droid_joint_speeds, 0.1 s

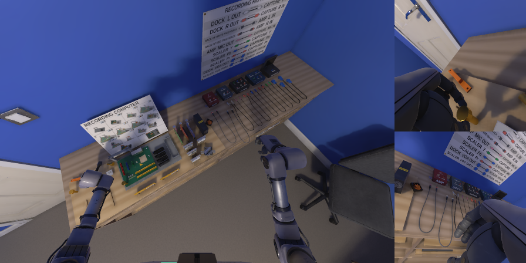R joints -7 18 124 14 -78 9, 432 -331 247, 0 0 -100, 100 2 0, 32, tips 15 23 124, 23 70 125, 5 70 126, -13 70 122, -33 70 109. L joints -13 33 74 -6 -64 100, 287 625 54, 0 0 -100, 1 -100 0, 7, tips 13 -32 123, 22 -64 125, 5 -44 70, -11 -40 61, -27 -38 56. Torso joints 776. Base. Head 0 66. Camera 220 0 926, 41 0 -91, 0 -100 0

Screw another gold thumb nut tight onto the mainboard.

[0.00, 0.00, 0.00, 0.00, 0.00, 0.00, 0.67, 0.000, 0.000, 0.000, 0.000, 0.000, 0.000, 0.000, 0.000, 0.000, 0.000, 0.000, 0.000, 0.000, 0.000, 0.000, 0.00, 0.00, 0.00, 0.00, 0.00, 0.00, 1.00, 0.000, 0.000, 0.000, 0.000, 0.000, 0.000, 0.000, 0.000, -0.014, 0.000, 0.000, 0.000, 0.000, 0.000, 0.000, 0.000, 0.000, 0.000, 0.00, 0.00, 0.00]
